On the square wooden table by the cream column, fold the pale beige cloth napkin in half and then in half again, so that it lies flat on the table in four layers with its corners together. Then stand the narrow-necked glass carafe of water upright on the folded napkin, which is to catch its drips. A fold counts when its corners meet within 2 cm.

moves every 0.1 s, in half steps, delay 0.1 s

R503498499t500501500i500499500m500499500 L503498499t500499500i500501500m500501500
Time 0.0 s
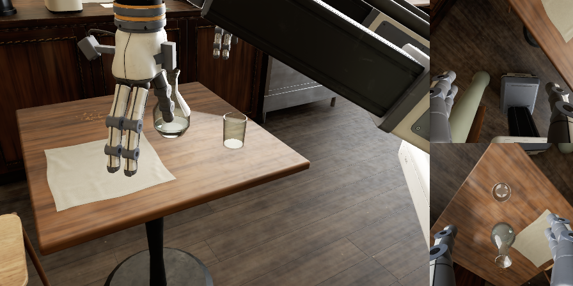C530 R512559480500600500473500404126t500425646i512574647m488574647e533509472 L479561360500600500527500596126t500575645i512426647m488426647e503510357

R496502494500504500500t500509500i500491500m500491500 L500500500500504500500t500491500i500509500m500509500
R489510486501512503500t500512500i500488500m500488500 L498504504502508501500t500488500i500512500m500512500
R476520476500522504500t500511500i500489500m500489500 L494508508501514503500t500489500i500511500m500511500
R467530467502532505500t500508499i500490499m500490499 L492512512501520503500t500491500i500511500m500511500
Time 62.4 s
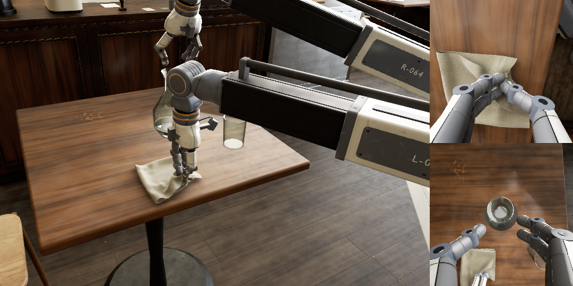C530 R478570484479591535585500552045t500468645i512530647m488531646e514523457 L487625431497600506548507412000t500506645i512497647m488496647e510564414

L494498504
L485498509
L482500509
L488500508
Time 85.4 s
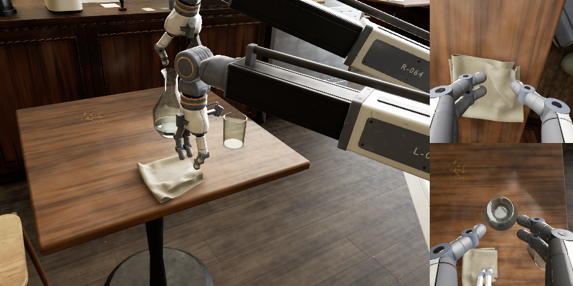C530 R478571484479591535585500552045t500468645i512530647m488531646e514523457 L492619435498600503555503416032t500522645i512473646m488473647e513559419

L514500489501534503500t500498500i500501500m500501500
L514502489501534503500t500493498i500502499m500503499
L514500489501534503500t500498500i500505500m500505500
L512500488501534503500t500497499i500504499m500504499
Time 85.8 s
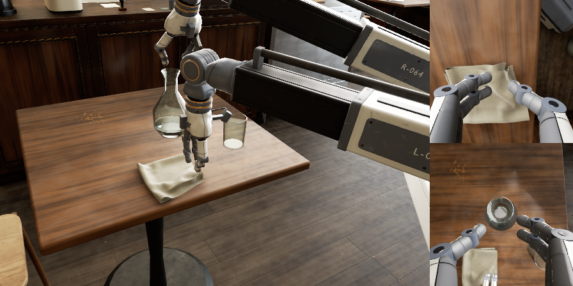C530 R478570484479591535585500552045t500468645i512530647m488531646e514523457 L494620433497600504533504406021t500517645i512479646m488479646e516559417

L512500488502534501500t500501501i500501501m500502500
L512500488502532501500t500499500i500501500m500501500
L511500490501528503500t500495498i500503499m500504499
L510500492501524503500t500499500i500501500m500501500
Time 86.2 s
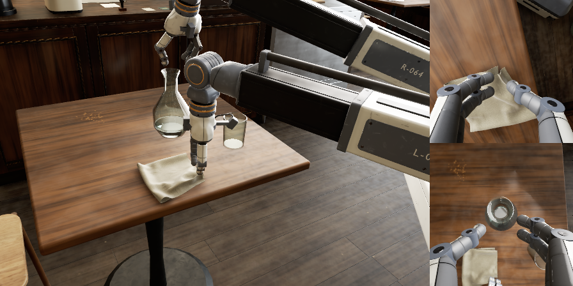C530 R478571484479591535585500552045t500468645i512530647m488531646e514523457 L496620431497600505510506401017t500516645i512482646m488483646e519560413

L510500493499518502500t500497499i500503499m500503499
L507500494500512500500t500502501i500499500m500499500
L503510497500506500500t500503501i500501501m500499501
L501522498m500499501
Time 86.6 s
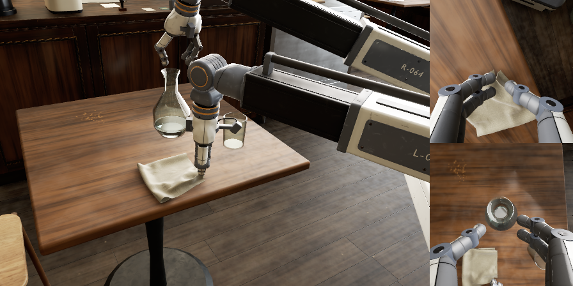C530 R478571484479591535585500552045t500468645i512530647m488531646e514523457 L498621430497600506498506400013t500514644i512484646m488485646e521560412

L502526501
L503524499
L503514499
hold
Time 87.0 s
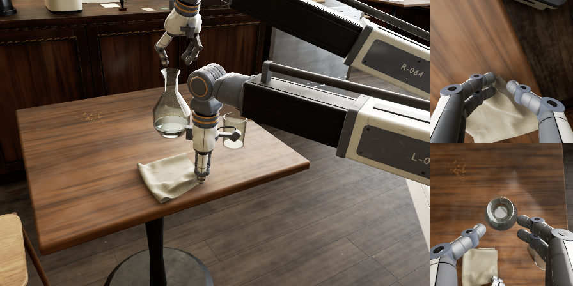C530 R478571484479591535585500552045t500468645i512530647m488531646e514523457 L498627430497600506498506400015t500516645i512484647m488484647e521565412

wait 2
L499496502t500496500i500506500m500505500
L500496504
Lt500496500i500506500m500505500
L501498503t500496500i500506500m500505500
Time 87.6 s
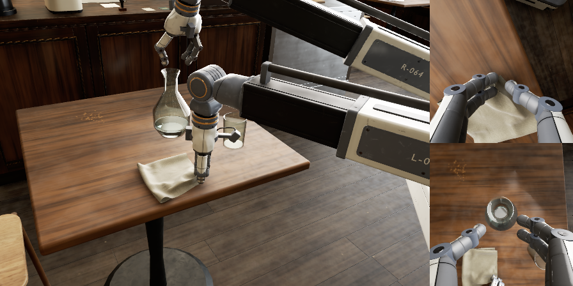C530 R478571484479591535585500552045t500468645i512530647m488531646e514523457 L498627431497600506498506400008t500513645i512489647m488487647e520565412

Lt500496500i500506500m500505500
Lt500496500i500506500m500505500
L502496501t500496501i500506500m500505500
Lt500496501i500506500m500505500
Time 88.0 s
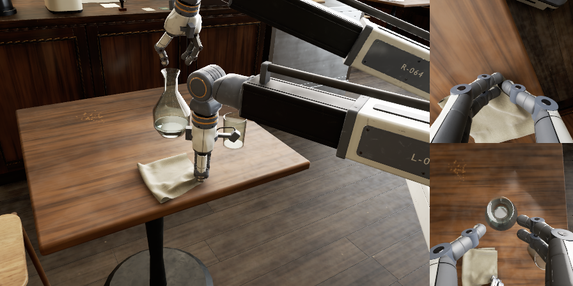C530 R478571484479591535585500552045t500468645i512530647m488531646e514523457 L498627431497600506498506400000t500509645i512495647m488493647e520565413

Lt500495500m500505500
Lt500494499i500503499m500506499
L501496498t500495498i500505498m500504498
L501494498t500490495i500508496m500508496
L499488502t500486493i500510495m500511495
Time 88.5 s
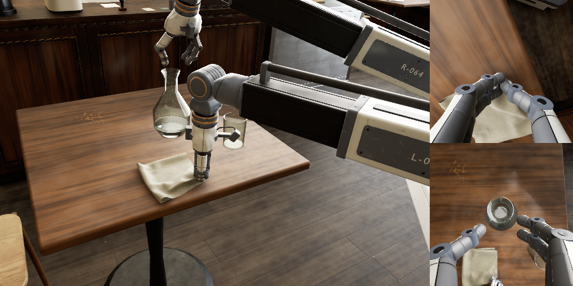C530 R478571484479591535585500552045t500468645i512530647m488531646e514523457 L498627431497600506498506400000t500507647i512498648m488495648e520565413

L497486505i500510495
L494488508
L493494510
L493500510
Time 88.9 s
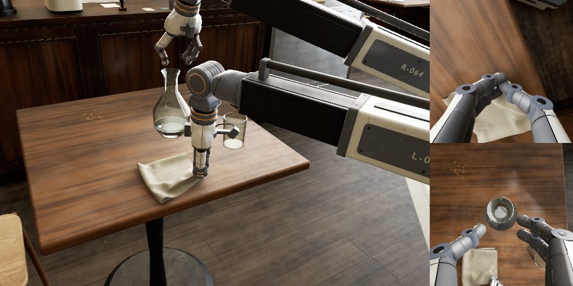C530 R478571484479591535585500552045t500468645i512530647m488531646e514523457 L497625432497600506498506400000t500505646i512499647m488495647e519564414

L497504507
L498508504
L503510499
hold
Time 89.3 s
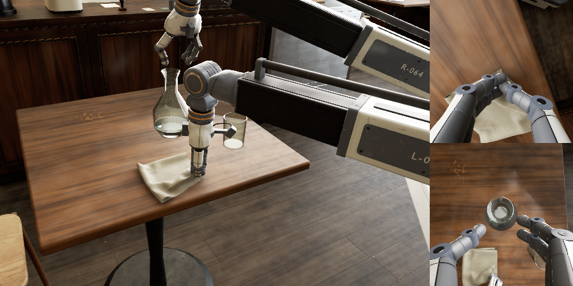C530 R478571484479591535585500552045t500468645i512530647m488531646e514523457 L495626434497600506498506400000t500505646i512499647m488495647e518565415

L503502497
hold
hold
hold
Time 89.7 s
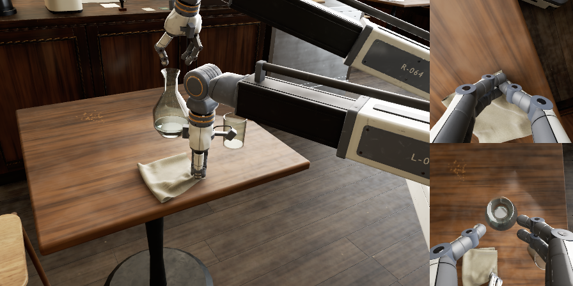C530 R478571484479591535585500552045t500468645i512530647m488531646e514523457 L496627433497600506498506400000t500505646i512499647m488495647e518566415

L502496501t500492495i500505496m500507496
L501494503t500504498i500492499m500495498
L500492504t500517500i500481501m500483500
L500490504t500519501i500477501m500481500
L503488503t500518501m500483501
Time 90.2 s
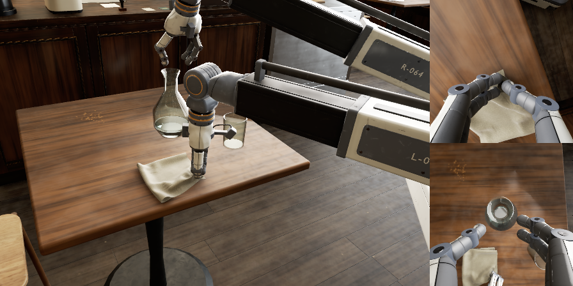C530 R478571484479591535585500552045t500468645i512530647m488531646e514523457 L495627434497600506498506400008t500514645i512489647m488487646e518565416

L504486502t500509500m500491500
L502478501
L500470500
L501462498
